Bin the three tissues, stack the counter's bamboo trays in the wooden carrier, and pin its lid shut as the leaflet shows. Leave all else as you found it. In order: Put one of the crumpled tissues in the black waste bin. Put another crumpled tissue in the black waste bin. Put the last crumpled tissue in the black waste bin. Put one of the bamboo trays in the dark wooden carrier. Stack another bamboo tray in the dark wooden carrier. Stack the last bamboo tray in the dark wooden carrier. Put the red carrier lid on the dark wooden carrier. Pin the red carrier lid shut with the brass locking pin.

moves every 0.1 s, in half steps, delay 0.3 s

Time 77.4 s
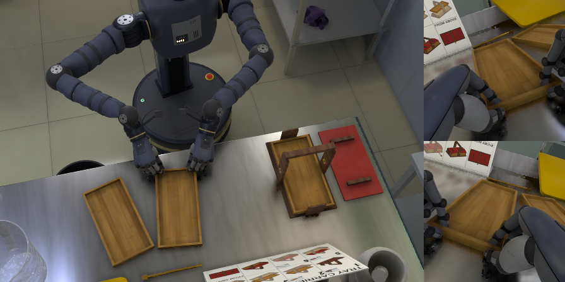C561 R457879434544587479509473404000t516538624i516556625m506544570r490540562l479540556e365847509 L481879436460587471491528596000t516462624i516444625m507456570r490460562l479460556e547850538

R501486504489498499500m500500497r500501497l500501498 L500486503490500498500t500486495i502518493m500500497r500499497l500499498
R501486504489500499500 L500486503490500498500t500482493i503521491m500500497l500499498
R500484503490500498500m500500497r500501498l500501498 L500484503489500499500t500484494i503520492m500500497r500499498
R500478503489500499500t501514495i503484493m500501498r500501498 L500480503489500499500t500488495i503516493m500499498r499499498l500499499
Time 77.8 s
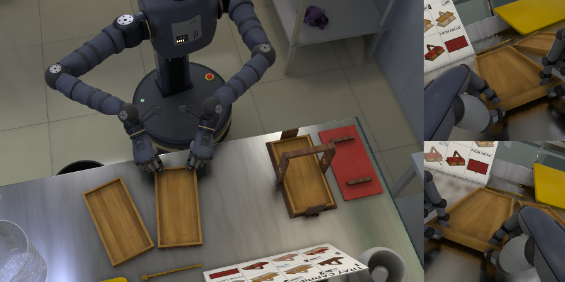C561 R457876434545585474509466406000t516538624i516557625m507544567r490540559l479540553e363848510 L481876436461585466491534594000t517462624i517444626m507456567r490460559l479460554e549850538

R500468503489500499500t501517493i503480491m500501498l500501499 L500470503489500499500t500485494i504520491l500499499
R500448503493500498500t501520492i504477489r499501499 L500448503t500482493i504524489r499499499e505474506
R503432506t501522491i505473487r499502499 L503430506t500479491i505527487r500499499e504460507
R515428522497498500500t502524489i506470484 L515426522497498500500t501476490i506530485e521458514
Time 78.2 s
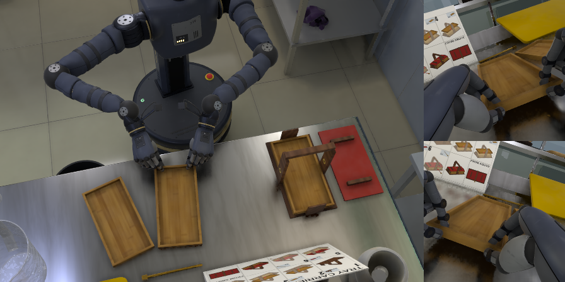C561 R457872434545583467509459409000t516539623i516558626m507544564r490541557l478541551e362848511 L481872436462583459491541591000t517462623i516443626m507456563r490458556l478459551e551850539

R532436541497496500500t502526487i506467482 L529436544t501474488i506533482r500499500e543462523
R551460565499494501500e512478492 L548460570497496500500t501473487i506534481
R561482579500492500500e515482489 L560484586500492500500i507534481
R565494587500492500500e521486484 L564496594500492500500
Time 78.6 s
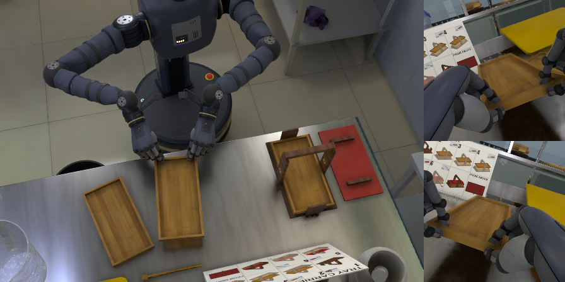C561 R459858437546581465509456411000t517540623i516558626m507545563r490543556l478542551e363846511 L483858440462582456490544589000t517461623i516443626m507455563r490457556l478458551e553843541

R565498587500492500500e529484479 L562498595500492500500
R565498587499492499500e534478477 L562498595500492500500
R567496588499492499500 L563498596500492500500
R565498589500492500500 L563498596500494500500
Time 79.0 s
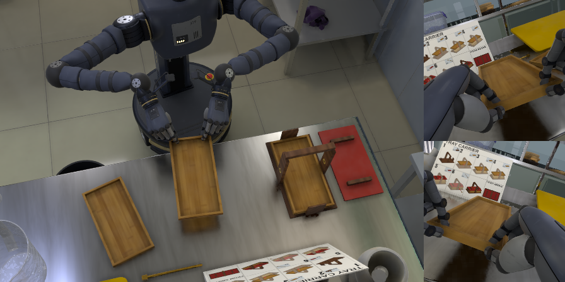C561 R472855454548582468514457411000t517540623i516558625m507545563r490543556l478542551e366842509 L496855458465581454486544589000t517460623i516443626m507455563r490457556l478458551e570839550

R565496587500490500500 L562498595501494499500
R565498587500490500500e565466470 L564500594501492499500e556500585
R565498587499492501500e576462471 L564498594500492500500e554498592
R568496584499492501500e586462473 L565498592500492500500e549504596
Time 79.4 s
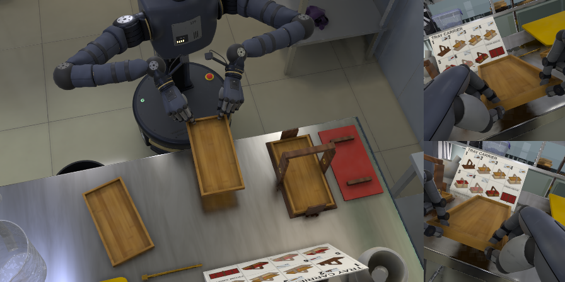C561 R486854473550581471519456412000t517540623i516558625m507545563r490543556l478542551e375837503 L510854478467581452480544588000t517460623i516443626m507455563r490457556l478458551e586840565

R573496577500492500500t501525488e595464476 L568498584500494500500e543508601
R578498562500494500500e601468481 L575500567501494499500
R583498546499494499500e604476486 L581500550500494500500t500474487
R586498529e598482492 L585500534500496500500
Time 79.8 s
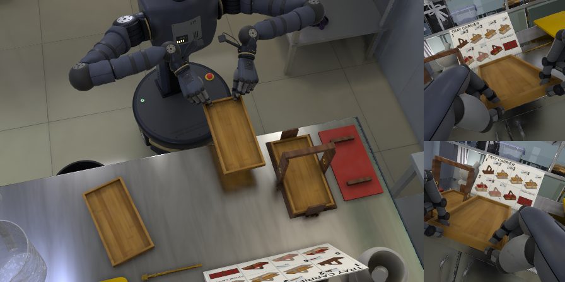C561 R500854491551582474525456414000t517540623i516558625m507545563r490543556l478542551e391830497 L524854498470581450475544586000t517460623i516443626m507455563r490457556l478458551e598841585

R588500520500496500500e595486497 L587500524
R587500515500496500500e588490501 L587500518500498500500
R586498517499496499500e586494505 L584500518500496500500
R580500516e580498508 L580498519
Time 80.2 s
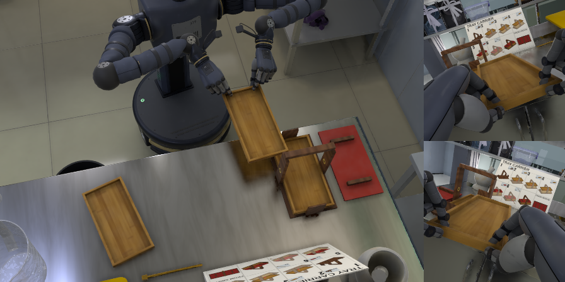C561 R519854500552582475528456414000t516540623i516558625m507545563r490543556l478542551e413824494 L541854508472581449472544585000t517460623i516443626m507455563r490457556l478458551e604844607

R573500515499498499500e570500512 L573498518499498499500
R558498510499498499500e553500511 L556500511499498499500
R539498507499498499500 L539498507
R517498504 L518498505
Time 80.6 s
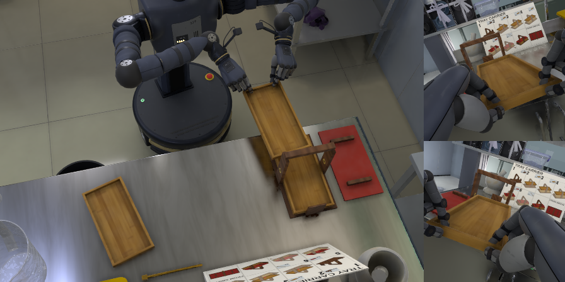C561 R537854504553582477530457415000t517540623i516558625m507545563r490543556l478542551e432822495 L559854512473582449470543585000t517460623i516443626m507455563r490457556l478458551e605847623

R504500502 L504498502499498499500
Lt499475488i507535480
hold
Rt501524488i507467481
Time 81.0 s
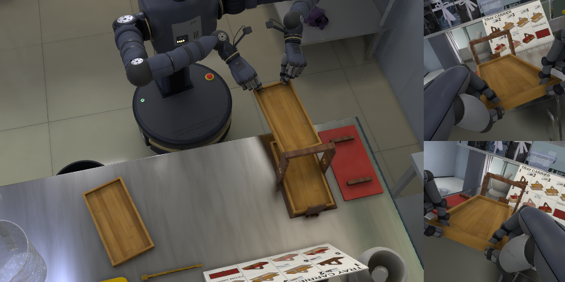C561 R544854505553582477531457415000t517540623i516558625m507545563r490543556l478542551e440823497 L567854514474582449470544585000t517460623i516443626m507455563r490457556l478458551e604849630

hold
R499498496497500500500 L499500496497500500500
R499498484494500497500 L499500484496500498500
R498498474492500497500 L498500474492500497500
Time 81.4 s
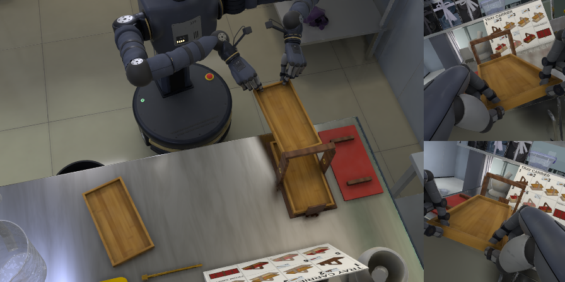C561 R544854505553582477531456415000t517540623i516558625m507545563r490543556l478542551e440823497 L567854513474582448469544584000t517460623i516443626m507455563r490457556l478458551e604849629

R494500467492500497500 L494498467492500497500
R497498467 L496498466494502497500
R503500468496502498500 L503498465496504498500
R516500470497506500500e511500503 L517500463497506500500
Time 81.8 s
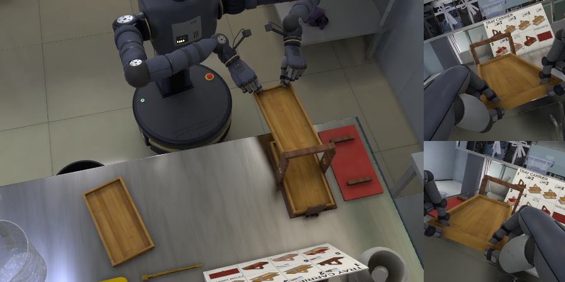C561 R544854501554580474530453417000t517540623i516557625m507545563r490543556l478542551e439823496 L567854509475580445470547583000t517460623i516443626m507455563r490457556l478458551e604849627

R531500472499510499500e531496510 L534500461497510500500
R541498462499512499500 L545500451499512499500
R544498447499512499500 L546500434499510499500
R539500430500510500500 L541500420499508499500
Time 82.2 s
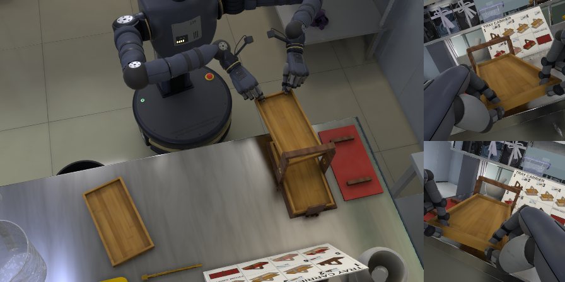C561 R546854494554579471527451417000t516540623i516557625m507545563r490543556l478542551e438825496 L569854501474579445473549583000t516461623i516444626m507455563r490457556l478458551e605849621

R535504422499506499500e524512503 L536502415497506500500e491494427
R528508423499504499500 L531508418499504501500
R522510426 L522510423
R516512434 L514514436499500499500
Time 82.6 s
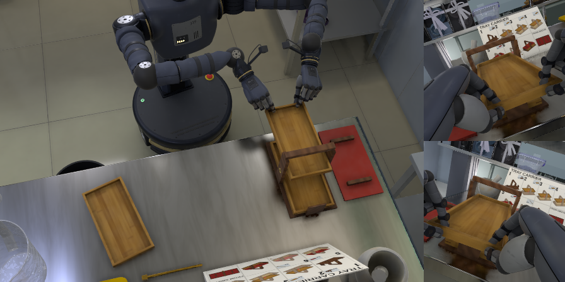C561 R555854481551579468521452415000t516540623i516557625m507545563r490543556l478542551e446827497 L578854487470579447480549585000t516461623i516443626m507455563r490457556l478458551e605849611

R509510451 L509510451
R504504472t500524489i507467481 L504504472
R502500490e501498501 L502500490
hold
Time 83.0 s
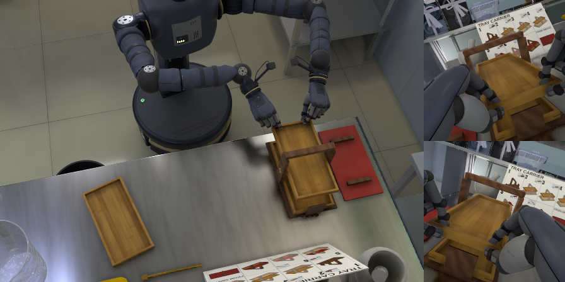C561 R559857466551579467520452415000t516540623i516557625m507545563r490543556l478542551e449831497 L583857471469580448481548586000t516461623i516443626m507455563r490457556l478458551e602849596

hold
hold
hold
R500510500 L499508501501500499500
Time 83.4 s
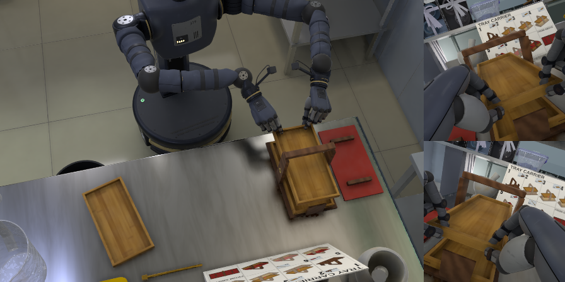C561 R560857463551579467520451415000t516539623i516557625m507545563r490543556l478542551e449832497 L583857469469579448481549585000t516461623i516443626m507455563r490457556l478458551e601850592

R500524500501500499500 L499520501
R500540500503500497500 L500536500501500499500
R500546500501500499500 L500546500501500499500e501508501
R499548501501500501500 L499546501
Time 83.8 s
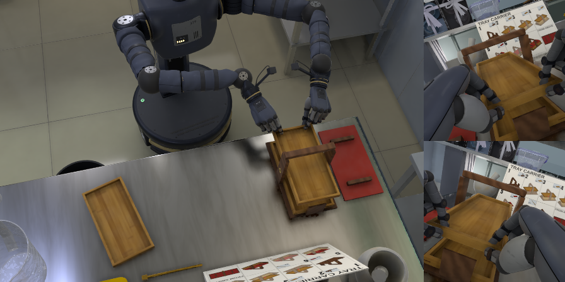C561 R560859463551579467520451415000t516539623i516557625m507545563r490543556l478542551e449832497 L583859469469580448481548586000t516461623i516443626m507455563r490457556l478458551e601850592

R499540501e502518496 L499540501500500500500
R500526500503500500500e500510497 L499528501503500500500
R500514500e500500500 L500514500503500500500
R500506500503500500500e500502500 L500506500503500500500
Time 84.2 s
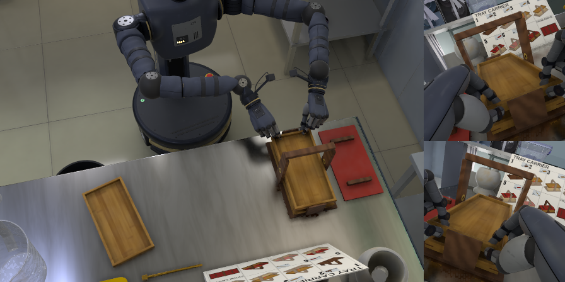C561 R560869463552580469519454414000t516539623i516557625m507545563r490543556l478542551e449838495 L583868469470581450481547586000t516461623i516443626m507455563r490457556l478458551e602852593

R499504501503500500500e500500500 L500504500503500500500
R500504500503500500500e500502500 L500502500t498475489i507536479
R500504500 L500502500501500501500
hold
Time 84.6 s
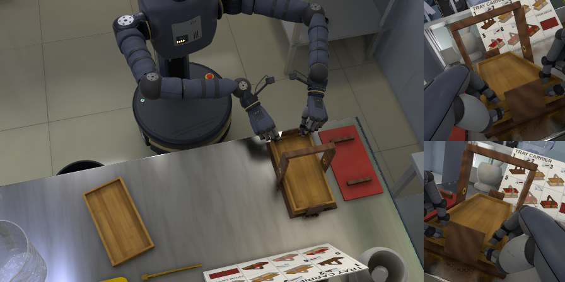C561 R560872463551581471520456412000t516539623i516557625m507545563r490543556l478542551e449839495 L584872469469582452480544588000t516461623i516444626m507455563r490457556l478458551e602853592

R499500501500500500500 L499500501500500500500t499473487i507534479
hold
hold
hold
